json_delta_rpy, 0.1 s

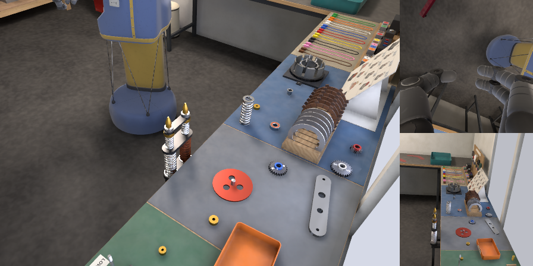R 649 -68 286, -1 0 -100, -100 0 1, 40, tips 0 -32 159, 15 31 160, -15 31 160. Base. Camera 1912 663 782, -73 -7 -68, -12 99 3

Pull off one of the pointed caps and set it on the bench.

{"arm": {"position": {"x": -0.9, "y": 0.3, "z": 0.7}}, "base": {"forward": 2.4, "left": -1.4, "turn_left": 0.2}}
